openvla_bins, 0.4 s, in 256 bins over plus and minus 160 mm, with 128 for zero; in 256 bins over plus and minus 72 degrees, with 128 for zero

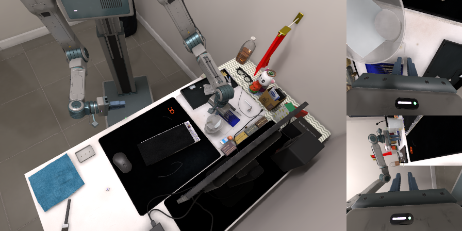R -260 -55 952, 89 -13 44, -33 48 81, 20. L 239 -15 1071, -3 43 90, -67 -68 31, 15. Camera 1720, 6 -46 -89

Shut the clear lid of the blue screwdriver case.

128 128 128 128 128 128 46 127 134 138 128 128 128 35
